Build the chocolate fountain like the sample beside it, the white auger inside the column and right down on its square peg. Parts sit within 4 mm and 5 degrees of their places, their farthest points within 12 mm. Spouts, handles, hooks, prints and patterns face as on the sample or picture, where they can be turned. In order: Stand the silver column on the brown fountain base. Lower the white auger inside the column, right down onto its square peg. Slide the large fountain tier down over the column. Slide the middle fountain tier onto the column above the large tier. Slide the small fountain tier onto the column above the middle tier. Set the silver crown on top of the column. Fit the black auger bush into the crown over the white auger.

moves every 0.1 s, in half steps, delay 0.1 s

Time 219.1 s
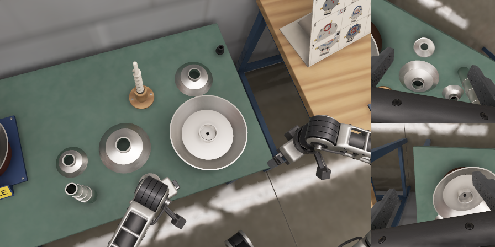C572 R583722297500600500417500445110e650668269 L492735265500600500417500444110e463690199

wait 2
R502498502500504502500
R507496509499510504500
R512494514501516508500
R516494518501522510500e524508489
R521492523500528512500e526510485
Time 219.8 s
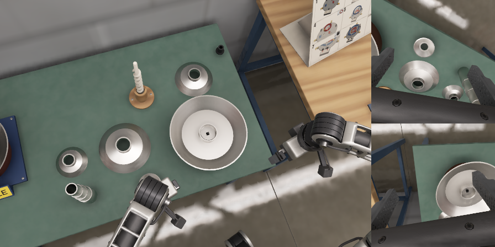C572 R586721300495600501411496454110e653670268 L492735265500600500417500444110e463690199

R525490527498532516500e532516486
R528490532497538520500e538524487
R532490536497544524500e540530485
R535492539495546526500e543536483
R537496539490550527500e542542485
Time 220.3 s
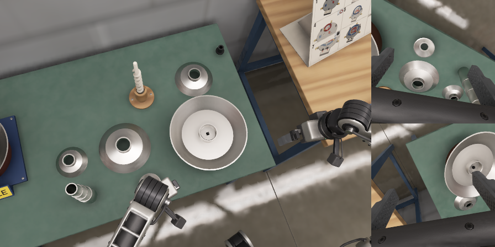C572 R593719308476597503403477489110e664677264 L492735264500600500417500444110e463690199

R537500541488552531500e542548485
R535506541486554532500e540558489
R529512542481554536500e535564492
R523518541475552537500e529568498
R515522542473550539500e522574503
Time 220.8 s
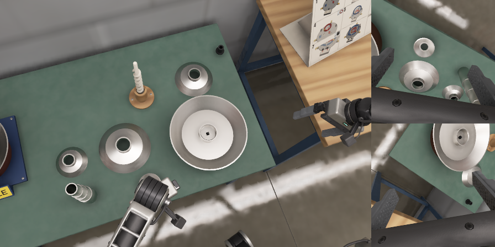C572 R602721319449586506422451539110e673692262 L492735264500600500417500444110e463690199

R503528543469548538500e513576510
R486532543465544538500e502576518
R471534541461540535500e491576523
R455534536459536535500e482574532
R439532534457532533500e471570537
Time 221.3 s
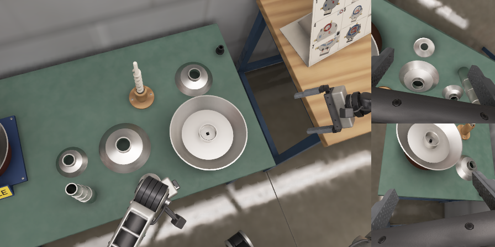C572 R598728329427568505459451577110e674709266 L492735265500600500417500444110e463690199

R421526532456526531500e458556545
R406518526456520527500e447544552
R392512520457516521500e439538551
R383506513458512515500e431524553
R374498506460508511500e425510553
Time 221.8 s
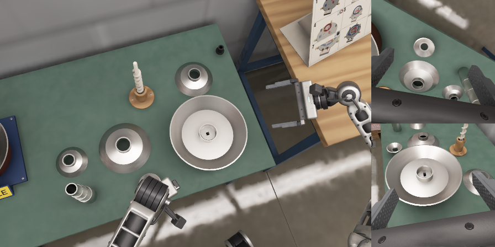C572 R571734336413549496487485598110e658725280 L492735265500600500417500444110e463690199

R370490495463506505500e421498550
R367488487468504498500e417486546
R366486478473504492500e414478541
R369488471479502487500e411466537
R374490463484502484500e412460529
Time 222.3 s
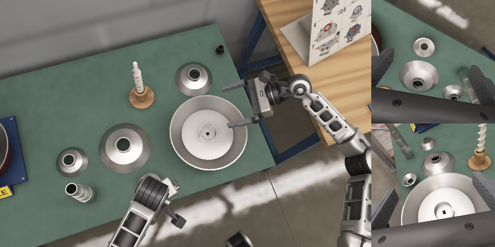C572 R536731332414549485490513599110e635720292 L492735265500600500417500444110e463690199

R382490460490504481500e412452523
R394492460497506477500e418446513 Le500502500
R406490464501506478500e425442504
R418490467505508478500e428438499
R431490473509510479500e434442493
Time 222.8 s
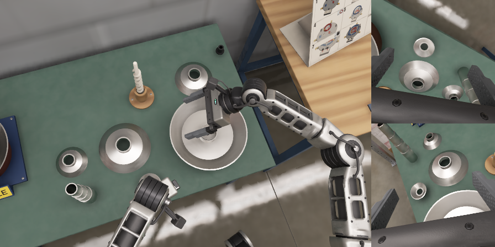C572 R508728322424564488498517598110e613706295 L492735265500600500417500444110e463690199

R443488476511510481500e441450490
R452488482512510485500e449452487
R461488487514510488500e460454485
R469488492513510490500e464460485
R476488495511508491500e470466486
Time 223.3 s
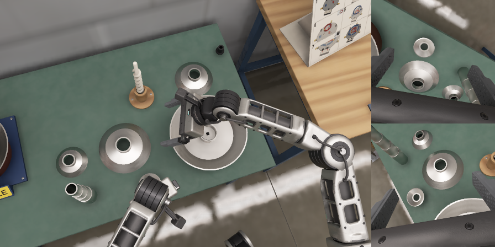C572 R496725317434575502509506599110e600693292 L492735264500600500417500444110e463690199

R482488496509506495500e479470487
R488492498506504497500
R492496499504504497500
hold
hold
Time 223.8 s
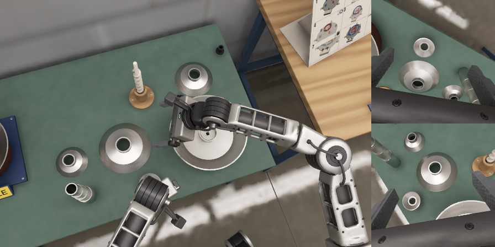C572 R493723317437577509514500599110e596689289 L492735264500600500417500444110e463690199

R500500500
B504500499
B514500497
B529500494
B542500491
B553499488
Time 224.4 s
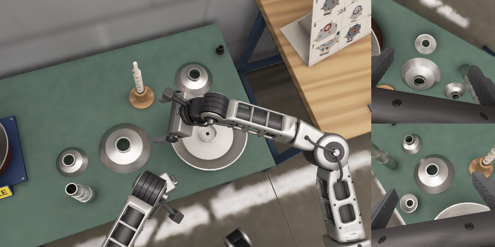C572 R490723324437577510515500599110e592689298 L489735272500600500416500445110e457690210

B560499487
B563499486
B562499486
B557499487
B549500489
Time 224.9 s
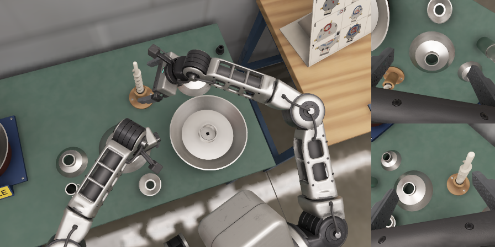C572 R480723355437577513520500598110e581689324 L476735303500600500414500449110e442690243

B538500492
B525500495
B511500497
hold
hold
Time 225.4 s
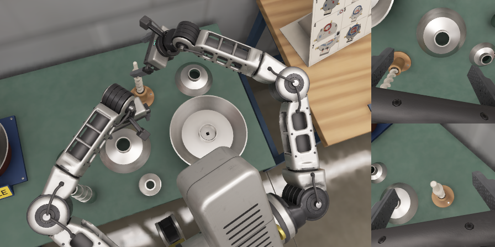C572 R476724370438577514522500598110e576689334 L471735318500600500413500451110e437690255

hold
hold
R500500500
hold
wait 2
L500500500500480500500
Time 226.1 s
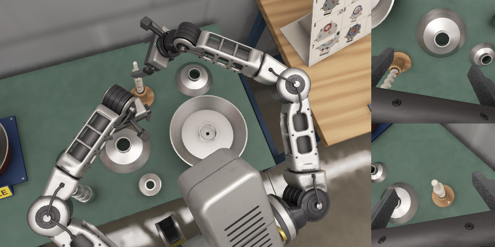C572 R476723369437577514522500598110e577689333 L471735318500600500413500452110e437690255

L500500500500458500500
L500500500500434500500
L500500500500416500500
L500500500500408500500
L500500500500406500500
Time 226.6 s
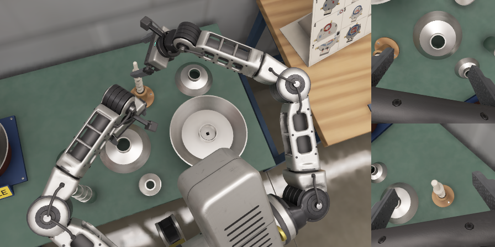C572 R476723369437577514522500598110e577689333 L471735317500600500442500419110e437689255

L500500500500406500500e504482497
L500500500500408500500
L500498500500424500500
L500500498500446500478
L493500493502470498500
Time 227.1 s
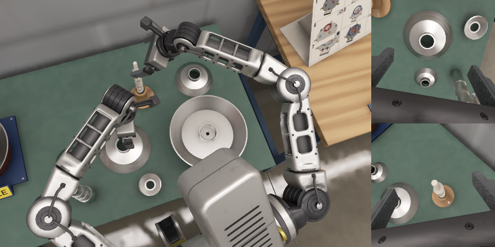C572 R476723369437577514522500598110e577689334 L471735317500600500519500402110e438686254

L482498482505486495500
L464496463508492487500
L449496445510492483500
L438496433513492479500
L435496429513492477500
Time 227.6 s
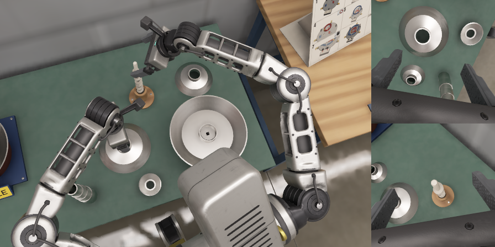C572 R476723369437577514522500598110e577689334 L464735310508600505536502407088e429688242

L431494426513490477500e457532379
L431496426513488477500e469534379
L431494426513488476500e481538383
L431494426513490476500
L429496426513490477500
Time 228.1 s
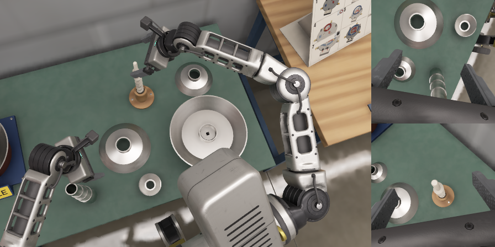C572 R476723369437577514522500598110e577689333 L444733289529593522547506412088e419700205

L431500426513488477500
L433510429514488474500
L436524433516488472500
L445540444516486472500
L454556454516486472500
